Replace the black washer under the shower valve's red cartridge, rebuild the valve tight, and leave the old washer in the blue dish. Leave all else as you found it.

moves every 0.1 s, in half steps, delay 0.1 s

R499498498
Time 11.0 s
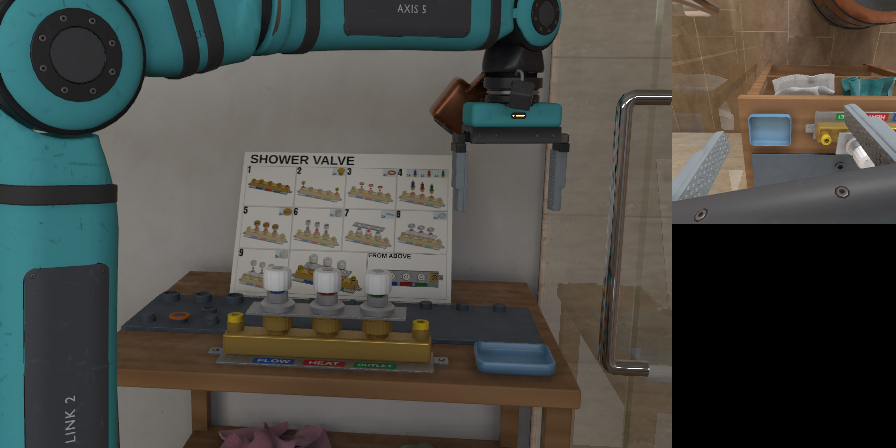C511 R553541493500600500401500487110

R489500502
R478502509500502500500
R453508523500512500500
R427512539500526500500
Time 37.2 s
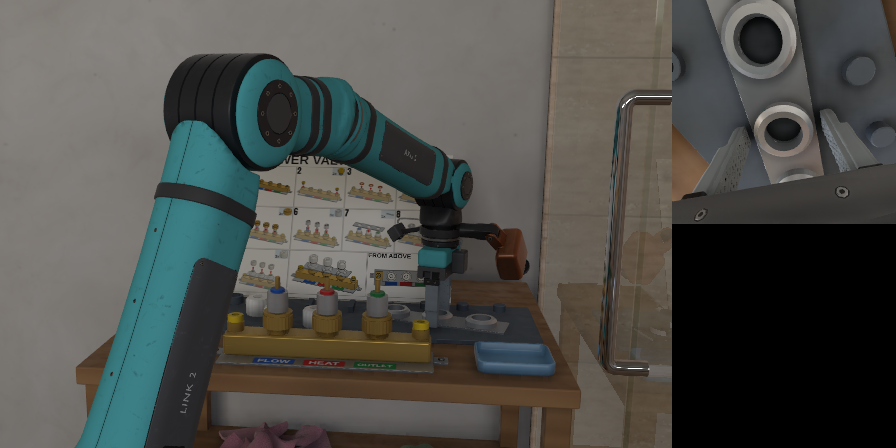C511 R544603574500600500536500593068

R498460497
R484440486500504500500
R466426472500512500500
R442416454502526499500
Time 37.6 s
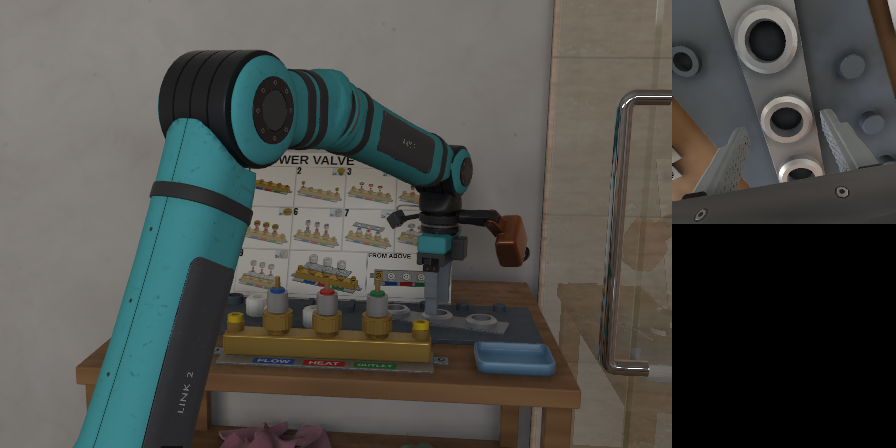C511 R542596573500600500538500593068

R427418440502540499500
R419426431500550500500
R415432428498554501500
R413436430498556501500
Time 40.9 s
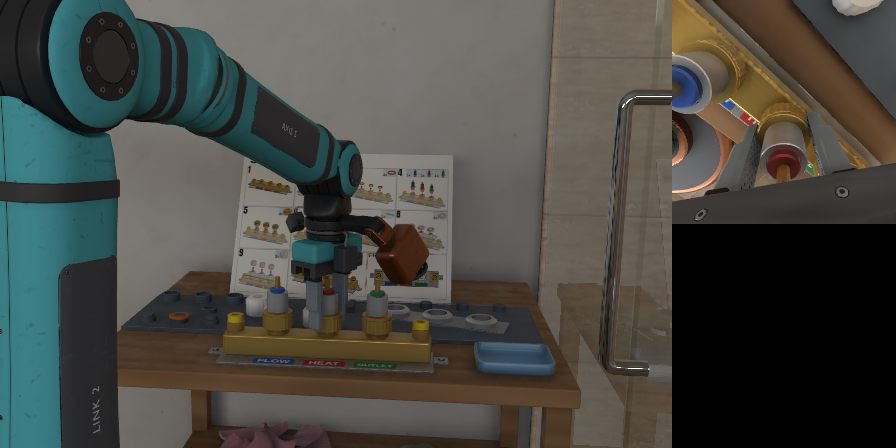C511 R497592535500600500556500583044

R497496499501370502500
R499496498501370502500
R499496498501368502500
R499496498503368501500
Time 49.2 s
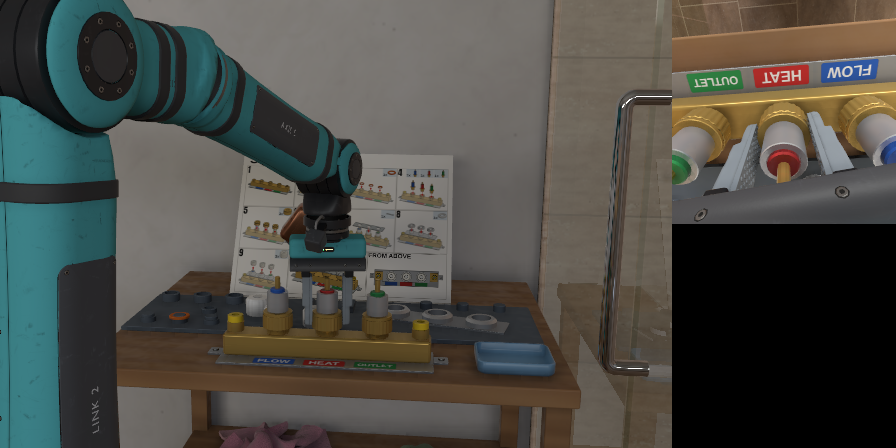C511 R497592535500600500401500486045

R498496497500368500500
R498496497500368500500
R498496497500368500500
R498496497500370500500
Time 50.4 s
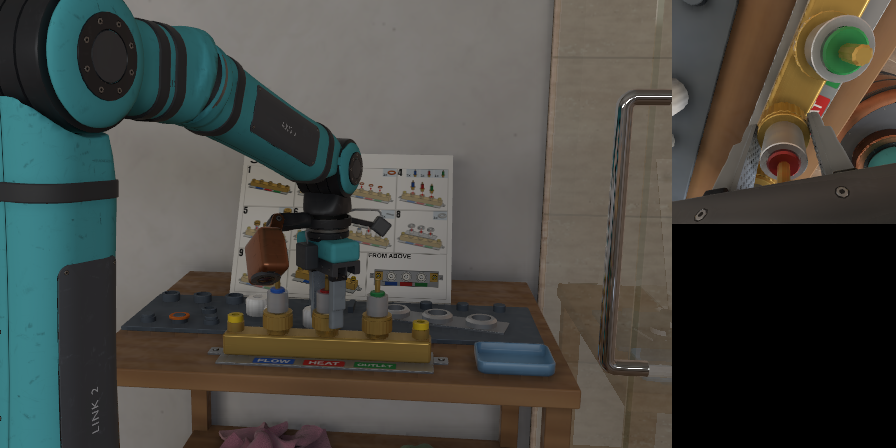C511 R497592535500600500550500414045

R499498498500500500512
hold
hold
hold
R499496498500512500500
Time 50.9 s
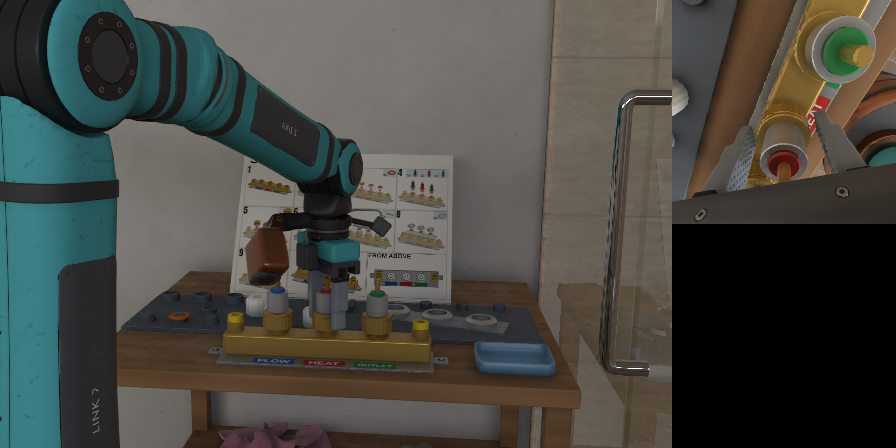C511 R497592535500600500550500414057

R499496498500544500500
R499496498500578500500
R498498497500606500500
R498498497500622500500
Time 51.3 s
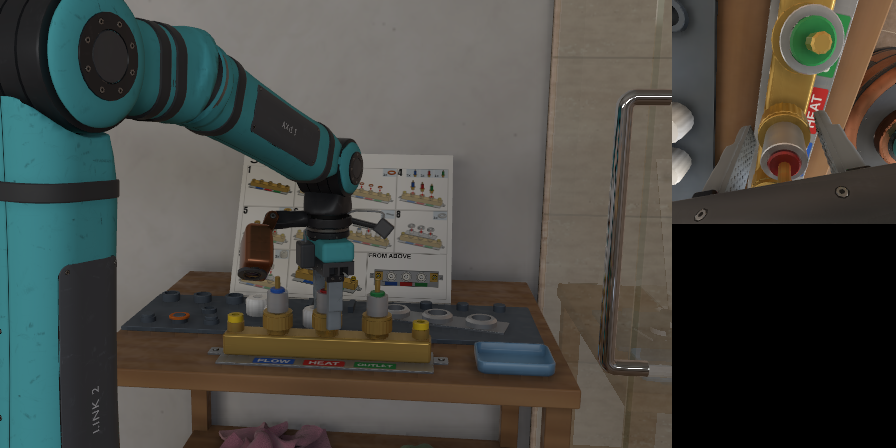C511 R497592535500600500522500402057

R499498498500630500500
R499498498500632500500
R499498498500630500500
R499498498500630500500
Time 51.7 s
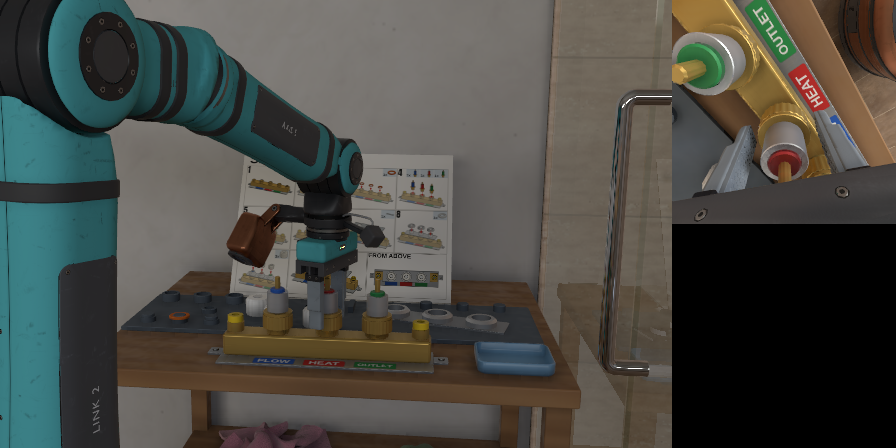C511 R497592535500600500445499416057

R499496498500630500500
R499496498502630499500
R498496497501630497500
R498498497501630497500
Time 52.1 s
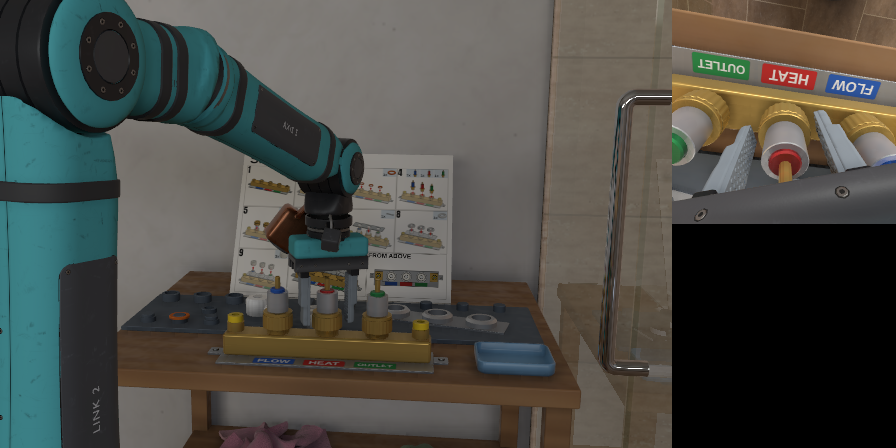C511 R497592535499600500402499482057

R497498499500630500500
R497498499500630500500
R499496498500630500500
R499498498499632498500
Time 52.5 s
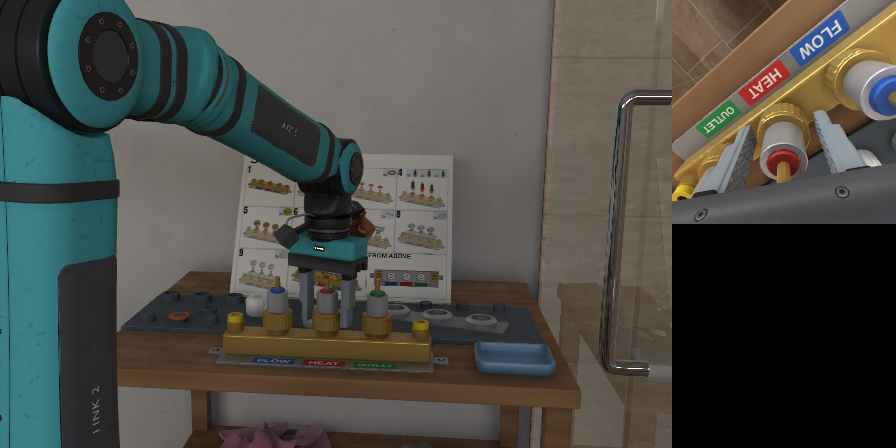C511 R497592535499600500420500560057

R499498498499632498500
R499498498499630498500
R499496498500630500500
R498496497500630500500
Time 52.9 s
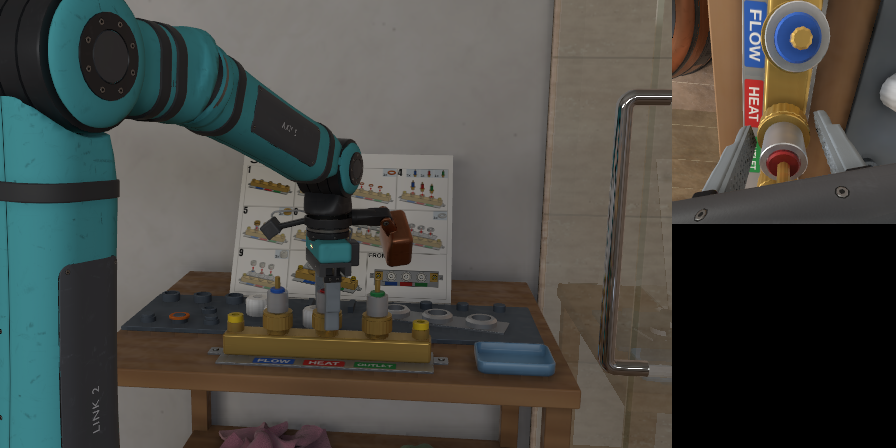C511 R497592535500600500489500599057

R499498498499630498500
R499498498499630498500
R499498498499630498500
R498498497500630500500
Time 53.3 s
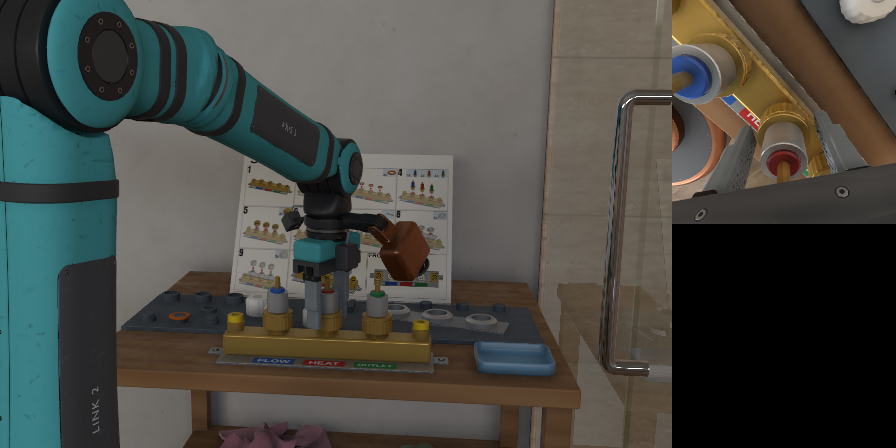C511 R497592535500600500565500576057

R498498497500618500500
R497498499500576500500
R499496498500534500500
hold
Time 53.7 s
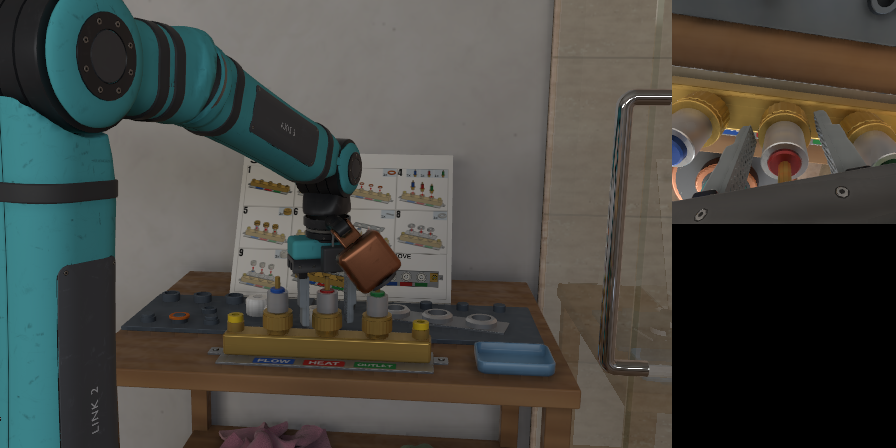C511 R497592535500600500597500523057

R499496498
hold
hold
R499498498500500500474
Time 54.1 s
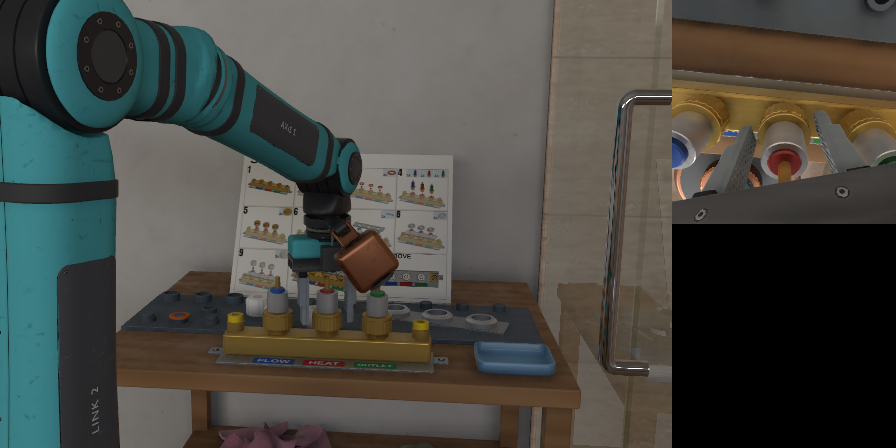C511 R497592535500600500598500522057

hold
hold
hold
hold
R499498498500476500500
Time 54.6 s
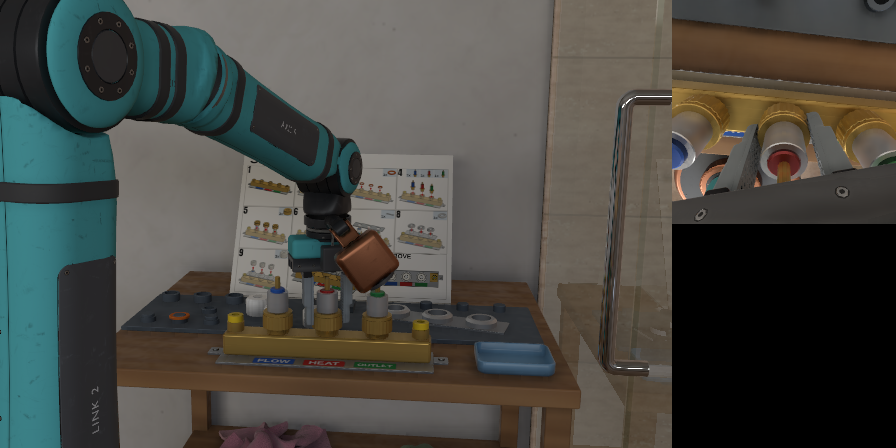C511 R497592535500600500598500522044

R499498498500444500500
R499498498500408500500
R499498498500386500500
R499498498500374500500
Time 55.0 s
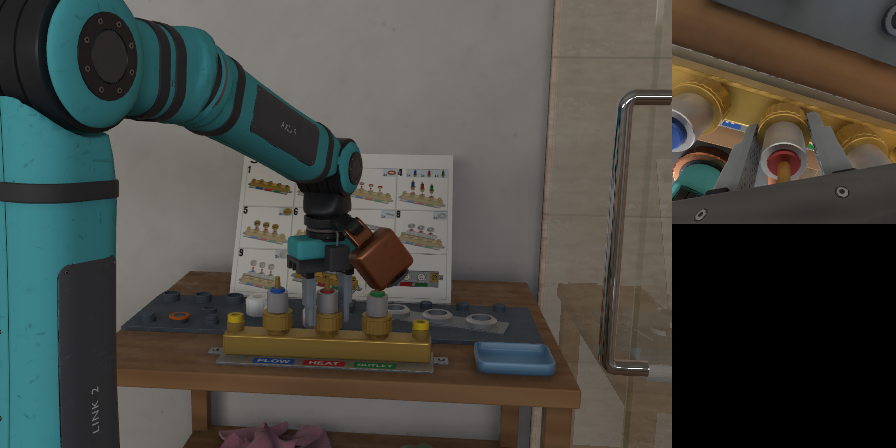C511 R497592535500600500587500549044

R499498498500370500500
R499498498500370500500
R499498498500370500500
R499498498500370500500
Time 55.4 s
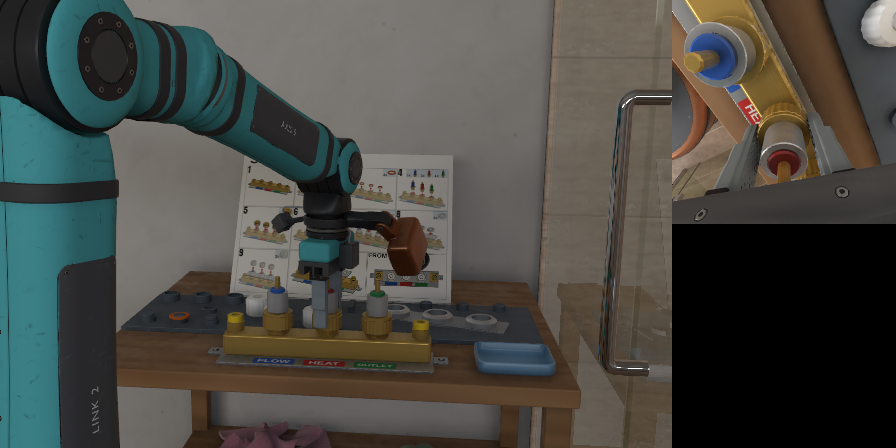C511 R497592535500600500526500597044

R499498498500370500500
R499498498500370500500
R499498498500368500500
R499498498500368500500
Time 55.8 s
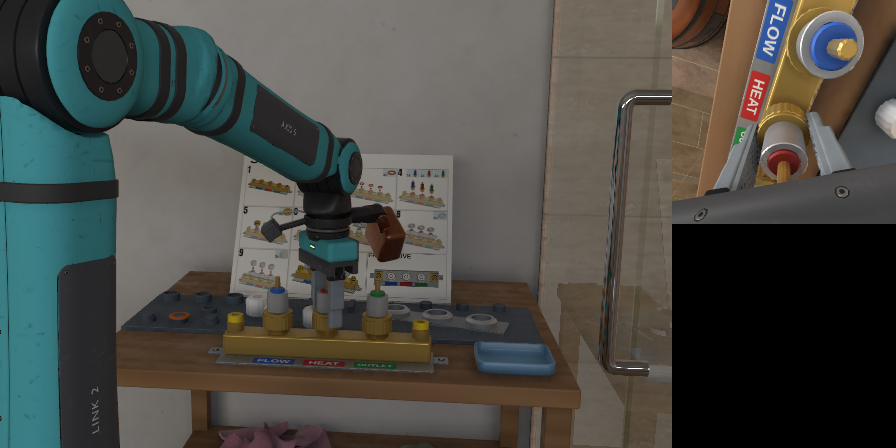C511 R497592535500600500448500585044

R499498498500368500500
R499498498500370500500
R499498498500370500500
R499498498500370500500
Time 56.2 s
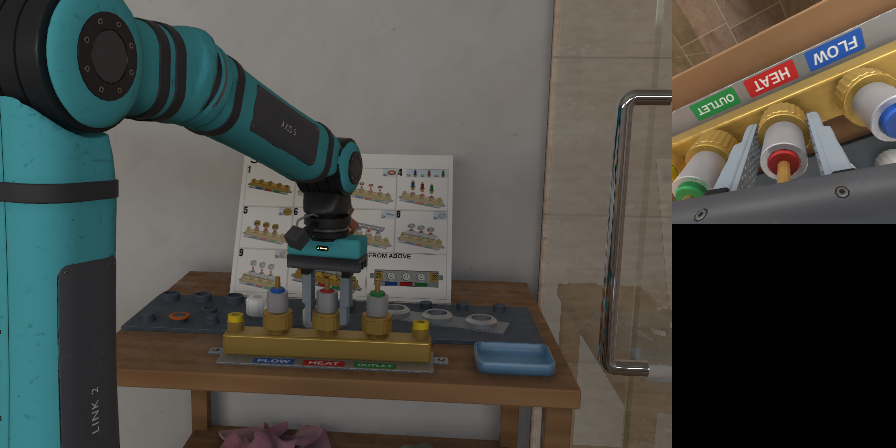C511 R497591535500600500402500520044

R499498498500370500500
R499498498500370500500
R499498498500370500500
R499498498500368500500
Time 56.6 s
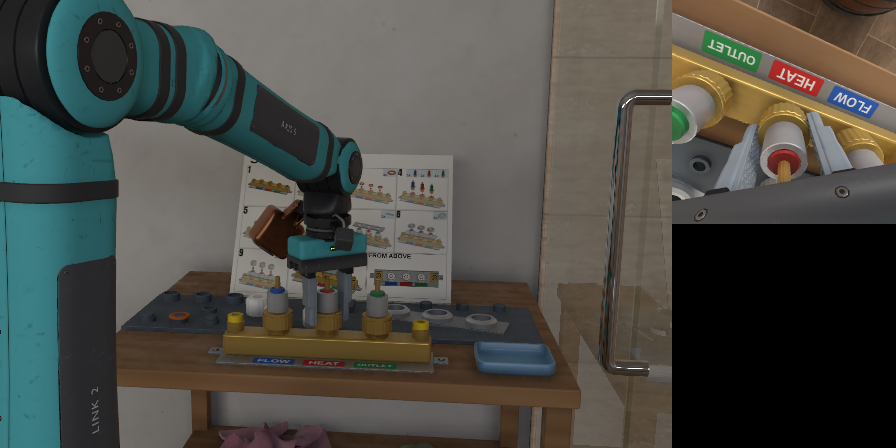C511 R497591535500600500418500442044

R499498498500368500500
R499498498500370500500
R499498498500370500500
R499498498500370500500
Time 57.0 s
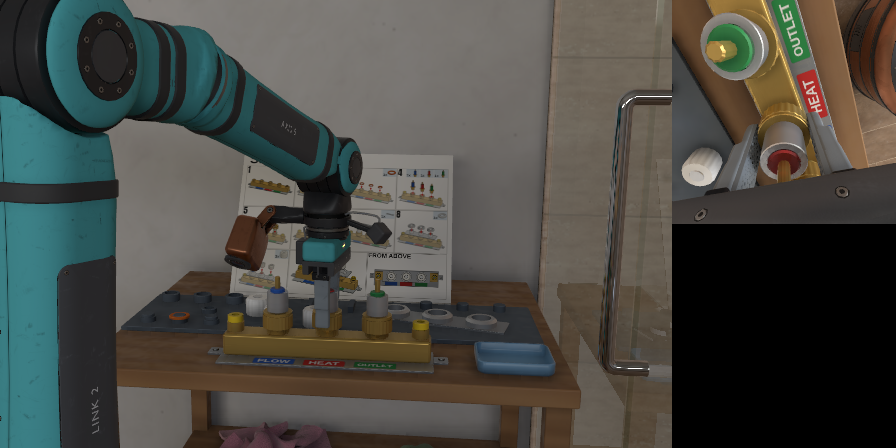C511 R497591535500600500486500401044

R499498498500398500500
R499498498500442500500
hold
R499498498500496500500
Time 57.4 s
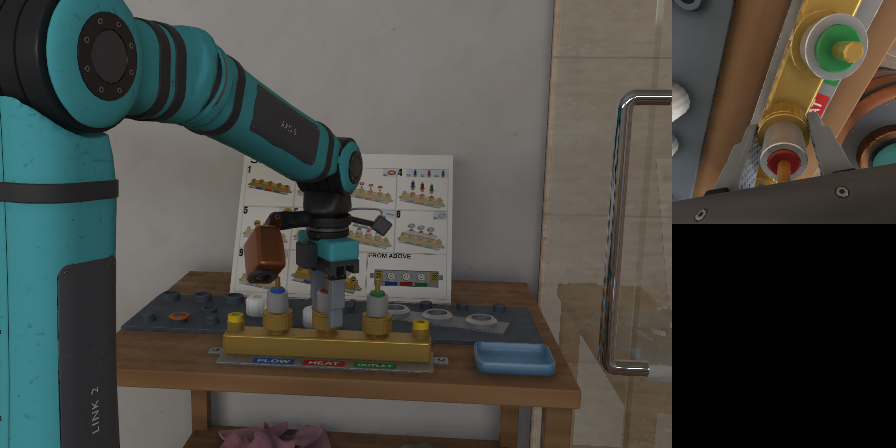C511 R497591535500600500549500413044

hold
R499498498500500500513
hold
hold
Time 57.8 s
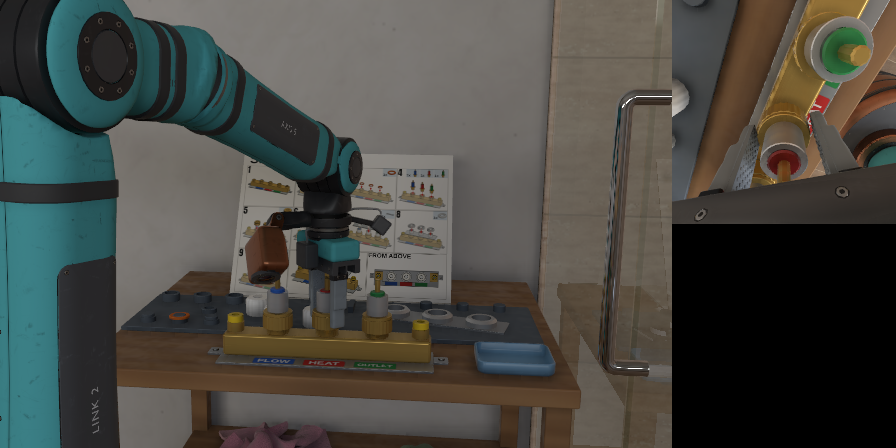C511 R497591535500600500550500414057

hold
hold
R498498497500520500500
R498498497500552500500
R499498498500588500500
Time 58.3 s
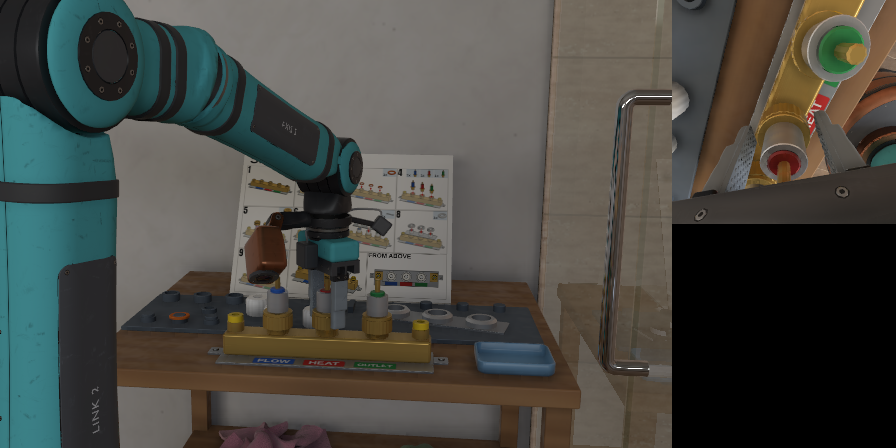C511 R497592535500600500544500410057

R499496498500612500500
R499496498500626500500
R499496498500630500500
R499498498500632500500
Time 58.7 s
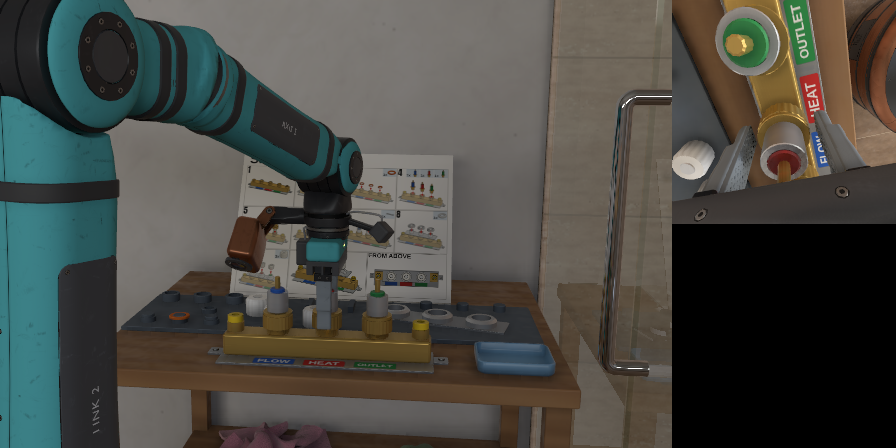C511 R497591535500600499477499403057

R499498498500630500500
R498498497502630499500
R498498497502630499500
R496498498502630499500
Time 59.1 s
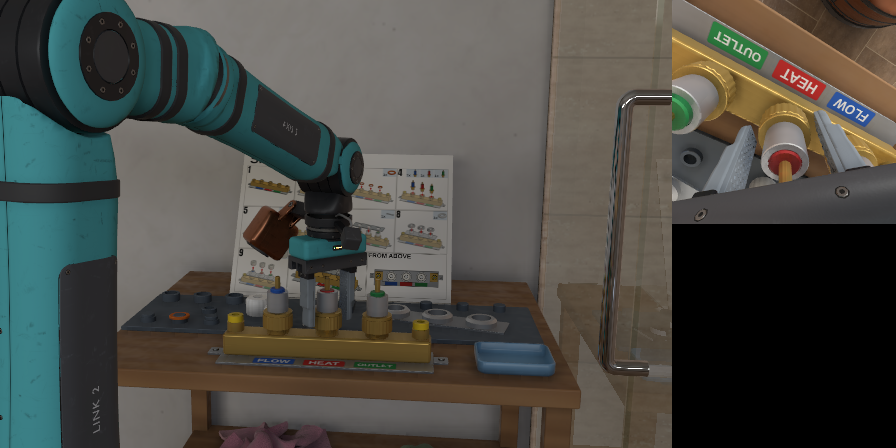C511 R497591535500600500413500450057

R497496499500630500500
R499496498500630500500
R499496498499632498500
R499498498499632498500
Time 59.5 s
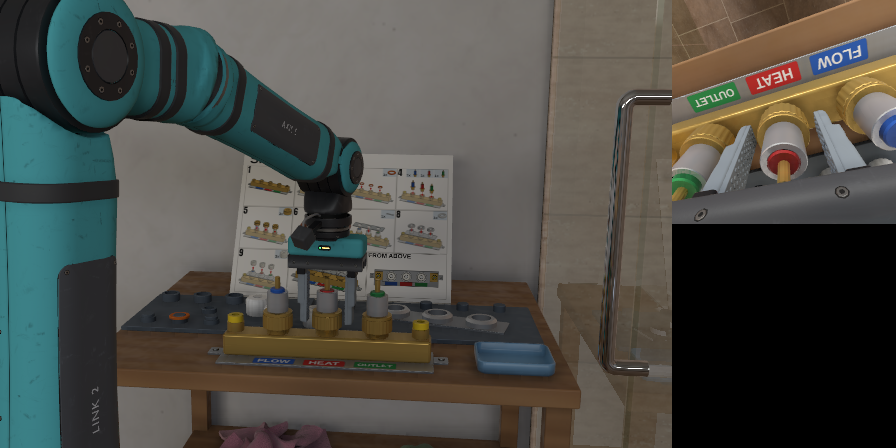C511 R497591535499600500404499529057

R499498498499630498500
R499498498502630499500
R499498498502630499500
R499496498500630500500
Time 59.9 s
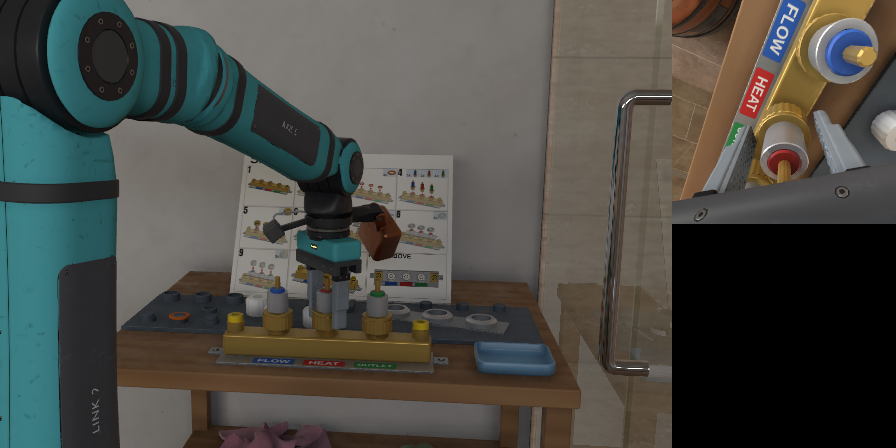C511 R497591535500600500456500590057

R499498498497630499500
R499498498497630499500
R497498499499630498500
R497496499500630500500
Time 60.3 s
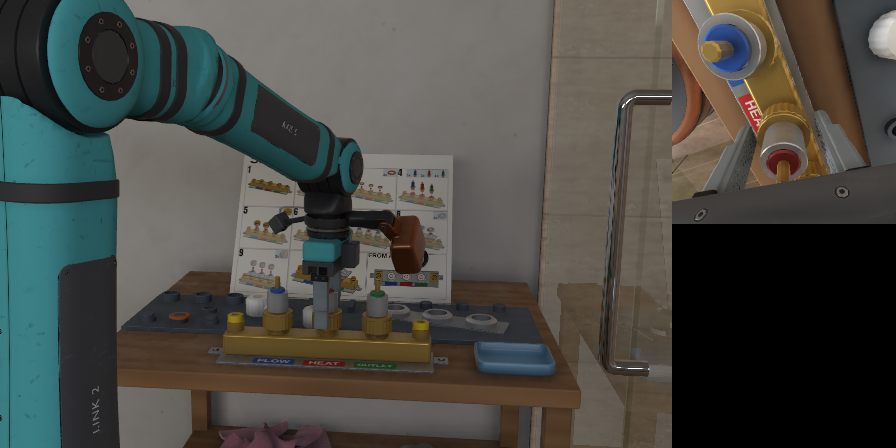C511 R497592535500600500535500594057

R498496497500630500500
R499498498500632500500
R499498498499606498500
R499498498500564500500
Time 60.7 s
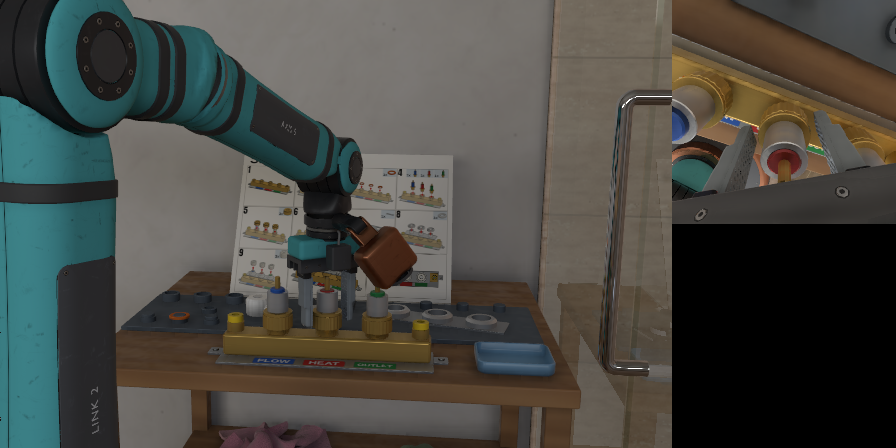C511 R497591535500600500592500539057

hold
hold
hold
R499498498500498500475
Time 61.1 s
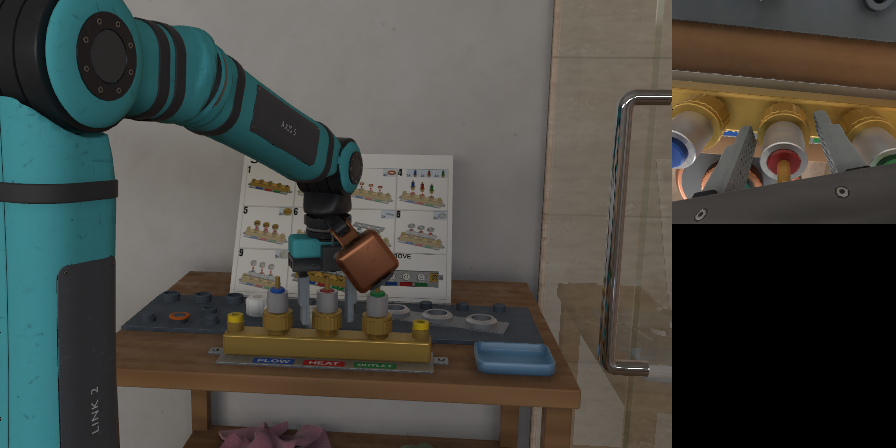C511 R497591535500600500598500521057

hold
hold
hold
R499496498500494500500
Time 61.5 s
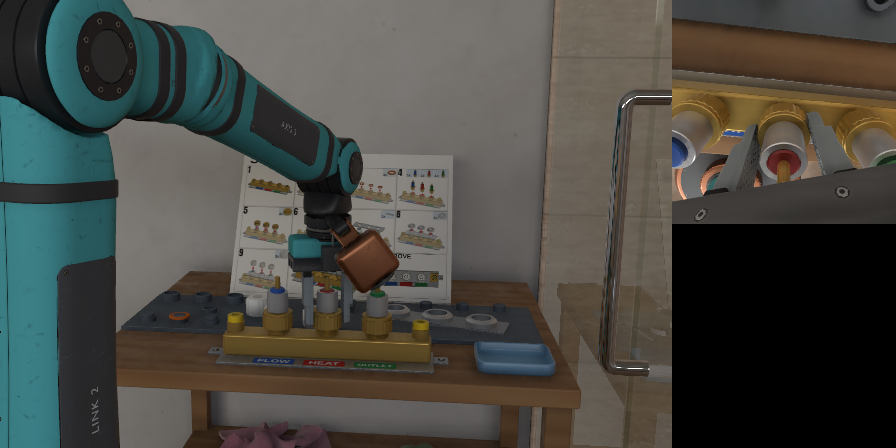C511 R497591535500600500598500522045

R499496498500466500500
R499496498500434500500
R499496498500400500500
R499496498500382500500
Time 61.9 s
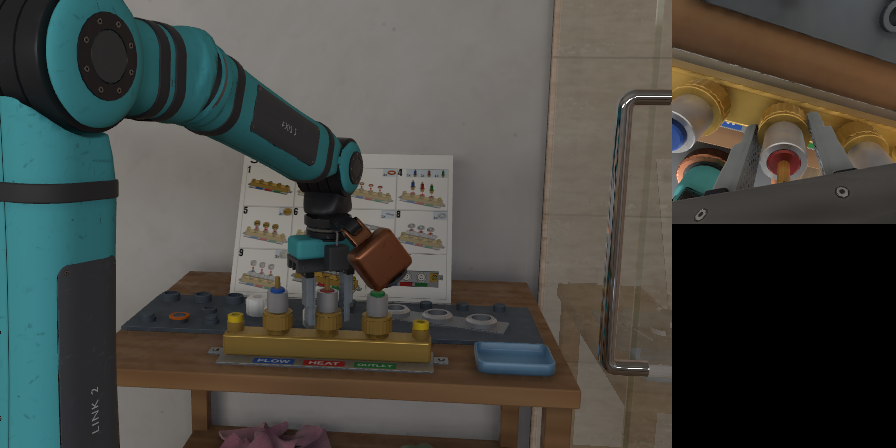C511 R497591535500600500589500546045

R499496498500372500500
R499496498500370500500
R499496498500370500500
R497496499500370500500
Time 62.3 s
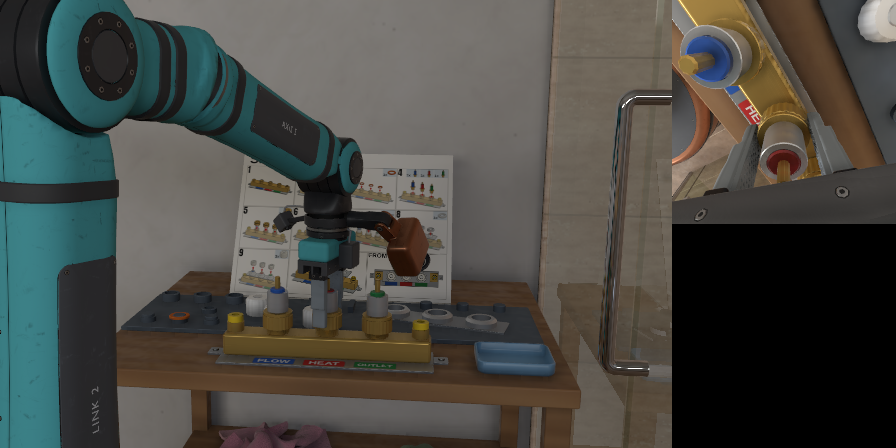C511 R497591535500600500530500595045

R497496499500370500500
R498496497500370500500
R498496497500370500500
R498496497500368500500
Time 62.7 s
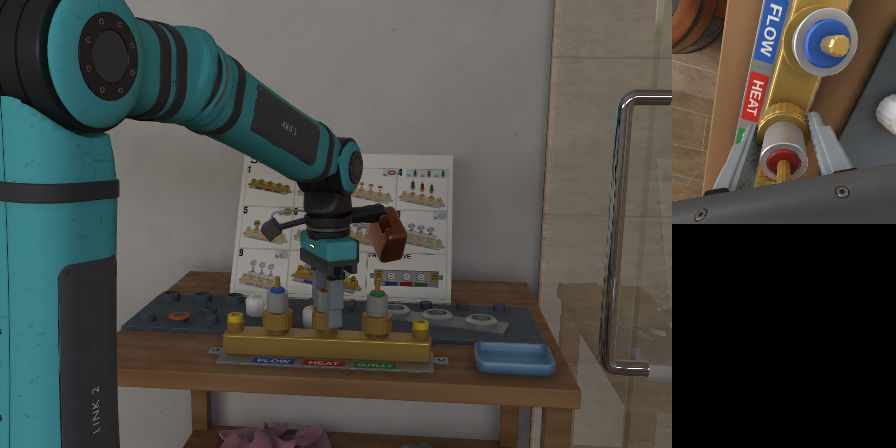C511 R497591535500600500451500587045

R498496497500368500500
R498496497501368502500
R498496497501370502500
R498496497501370502500
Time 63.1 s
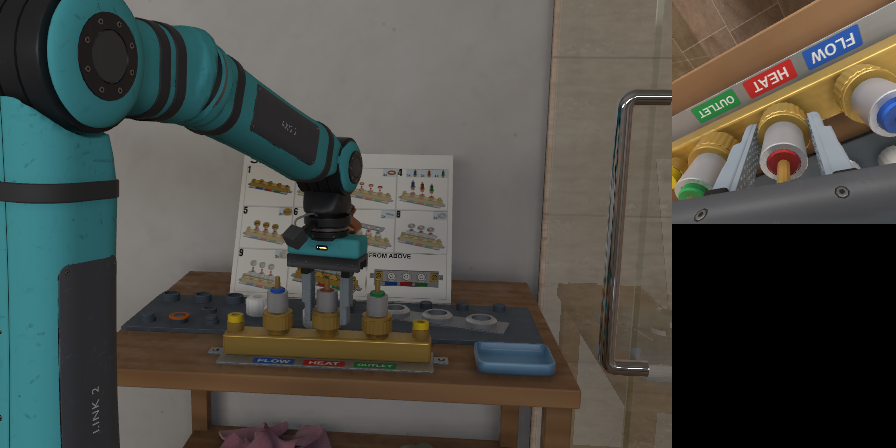C511 R497591535500600500403500524045

R498496497501370502500
R498496497501370502500
R498496497501370502500
R498496497500370500500
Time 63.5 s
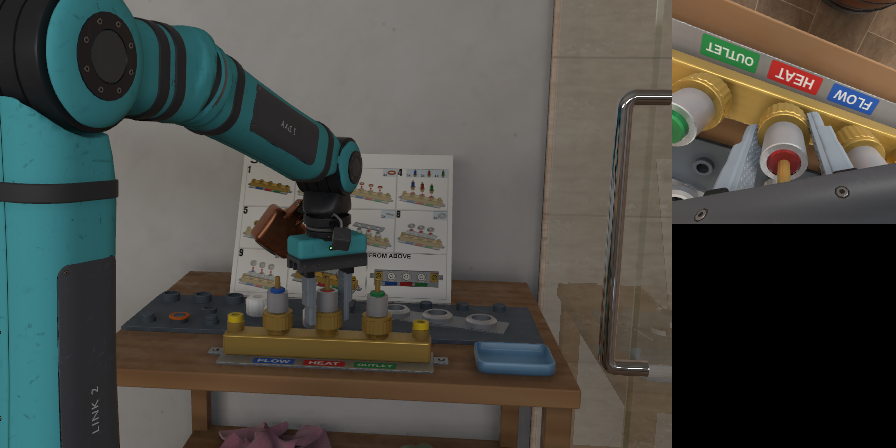C511 R497591535500600500416500446045

R498496497500370500500
R498494497500368500500
R499492498500368500500
R499492498498370501500
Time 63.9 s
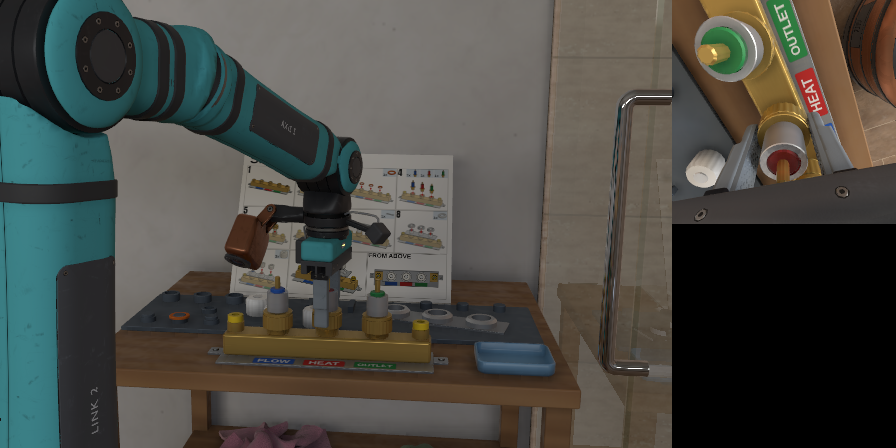C511 R497591535500600501482501402045

R499492498500376500500
R499494498499410498500
hold
hold
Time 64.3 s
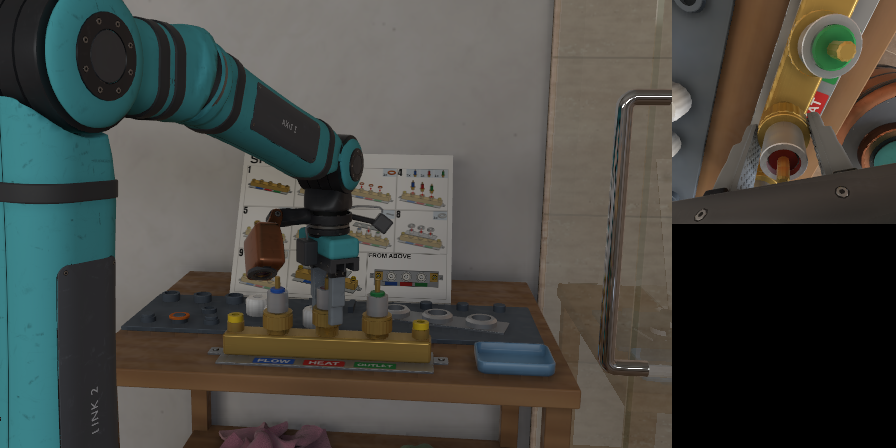C511 R497590535500600500548500413045

hold
R499496498500500500500
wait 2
R499490498
R499482498
R499464498
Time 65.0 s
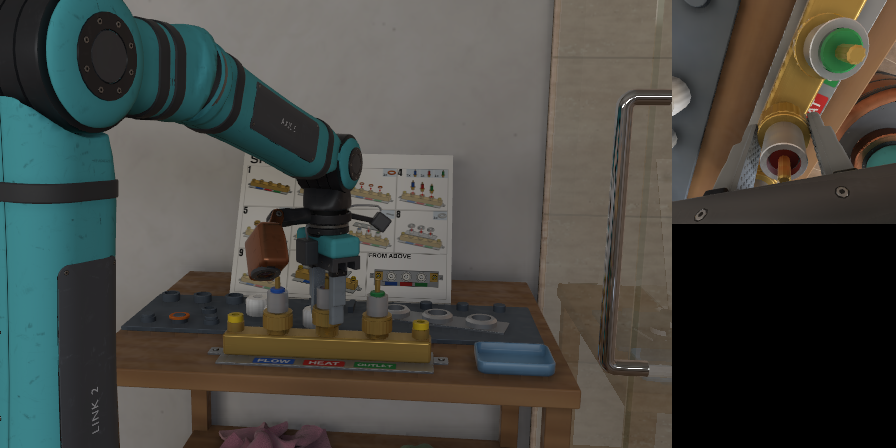C511 R497590535500600500550500414045

R498448497
R498426497
R496412498
R490414499
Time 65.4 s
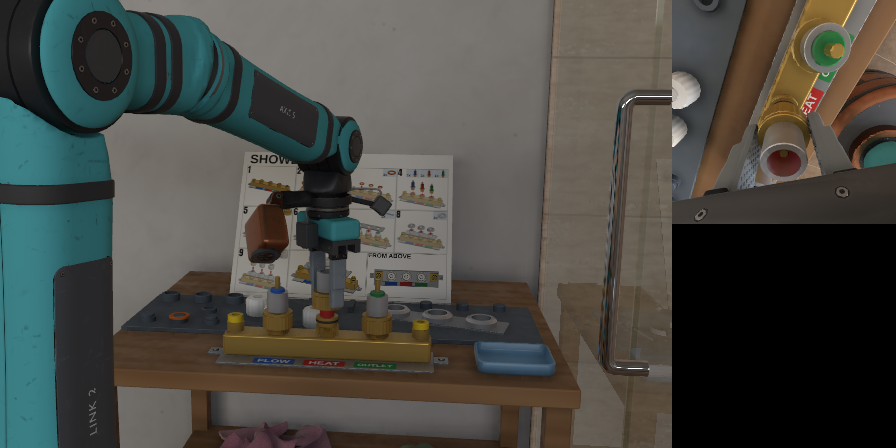C511 R497582535500600500550500414045

R478428499
R451450498
R424466496
R401482496
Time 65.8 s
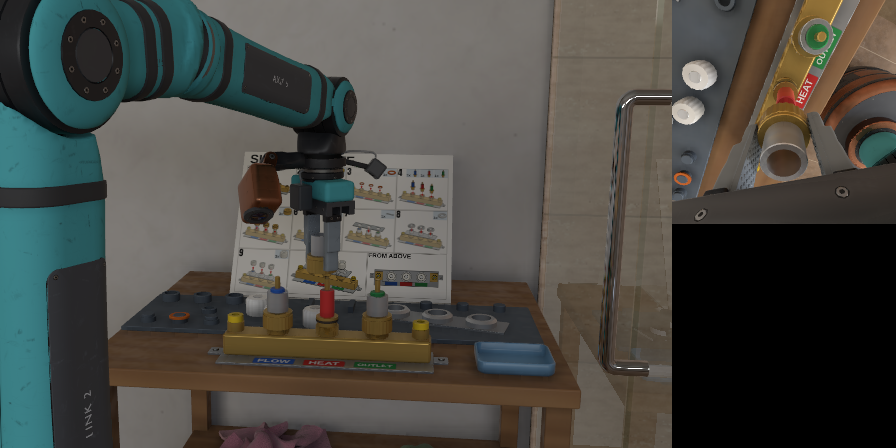C511 R494569535500600499550499413045

R391492496
R386502496
R386510496
R388518495
